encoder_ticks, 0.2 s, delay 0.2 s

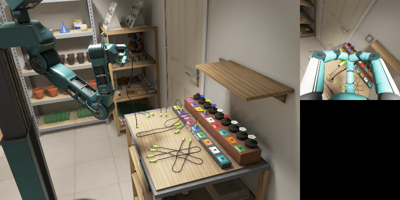R joints 36 46 139 110 -104 107, 458 8 492, 80 49 -34, 53 -85 0, 2, tips 0 -14 138, 4 2 137, -8 4 138. Torso joints 734. Base. Camera 255 -1185 808, 23 87 -43, 96 -28 -5
2454,2571,3625,3302,869,3270,2,0,-14,138,4,2,137,-8,4,138,734,0,0,2048

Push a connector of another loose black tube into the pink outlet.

2355,2573,3602,3199,858,3251,0,0,-9,135,-1,-1,133,-1,0,134,734,0,0,2048
